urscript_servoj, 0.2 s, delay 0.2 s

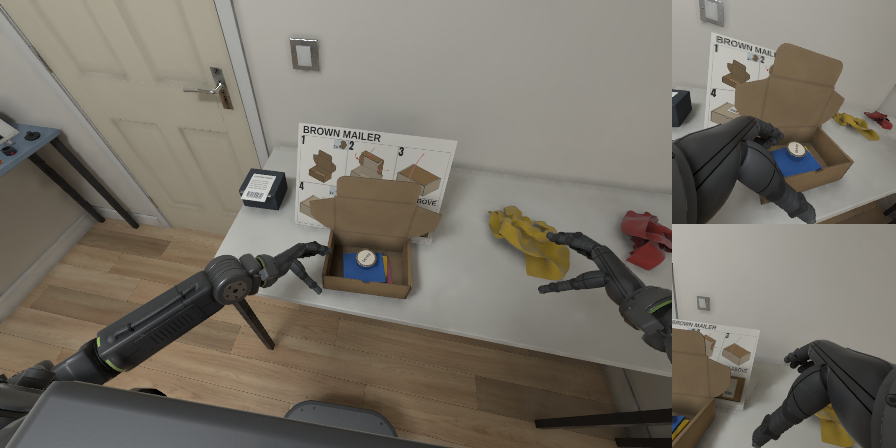R joints -35 43 33 131 69 -38 25, 417 -327 265, 42 55 -72, 91 -24 34, 81, tips 13 -10 103, 18 89 104, 3 90 105, -10 90 102, -24 88 86. L joints -1 46 -32 120 50 -29 52, 412 81 143, -3 -82 -57, -100 3 0, 81, tips 12 11 103, 18 -89 104, 3 -89 105, -10 -90 102, -24 -88 86. Torso joints 820. Base. Head 8 52. Camera 126 10 683, 61 9 -79, 14 -99 0
servoj([-0.6040, 0.7510, 0.5762, 2.2878, 1.2012, -0.6701, 0.4414]) # right
rq_move(0) # right
set_thumb([0.013, -0.010, 0.103]) # right
set_index([0.018, 0.089, 0.104]) # right
set_middle([0.003, 0.090, 0.105]) # right
set_ring([-0.010, 0.090, 0.102]) # right
set_little([-0.024, 0.088, 0.086]) # right
servoj([-0.0116, 0.7960, -0.5541, 2.0891, 0.8700, -0.4982, 0.9154]) # left
rq_move(0) # left
set_thumb([0.012, 0.011, 0.103]) # left
set_index([0.018, -0.089, 0.104]) # left
set_middle([0.003, -0.089, 0.105]) # left
set_ring([-0.010, -0.090, 0.102]) # left
set_little([-0.024, -0.088, 0.086]) # left
set_torso([0.820])
set_base([0.000, 0.000, 0.0000])
set_head([0.1410, 0.9082])

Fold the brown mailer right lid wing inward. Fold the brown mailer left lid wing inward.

servoj([-0.3264, 0.9034, 0.2826, 2.1348, 1.2993, -0.7038, 0.5199]) # right
rq_move(47) # right
set_thumb([0.013, 0.001, 0.104]) # right
set_index([0.018, 0.077, 0.105]) # right
set_middle([0.003, 0.077, 0.105]) # right
set_ring([-0.010, 0.077, 0.102]) # right
set_little([-0.024, 0.079, 0.090]) # right
servoj([0.1629, 0.9031, -0.5650, 2.0230, 1.1325, -0.5150, 0.8330]) # left
rq_move(69) # left
set_thumb([0.012, -0.006, 0.105]) # left
set_index([0.017, -0.073, 0.106]) # left
set_middle([0.003, -0.077, 0.105]) # left
set_ring([-0.010, -0.078, 0.102]) # left
set_little([-0.023, -0.079, 0.090]) # left
